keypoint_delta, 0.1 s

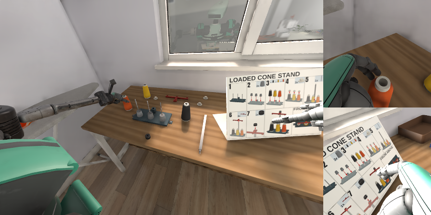R 357 247 233, -22 70 68, 95 -1 31, 96, tips 15 -12 123, 23 106 124, 6 106 125, -10 40 66, -21 39 60. L -307 398 646, 49 71 50, 70 1 -71, 61, tips 15 -9 124, 24 -85 125, 6 -85 126, -10 -40 66, -22 -39 60. Base. Head 33 28. Camera 485, -6 61 79, 99 11 0

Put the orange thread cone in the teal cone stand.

R500500500t500500500i500500500m500500500r499500501l500499500 L500500500485500515515500484t500487500i500512500m500512500r500500500l500500500
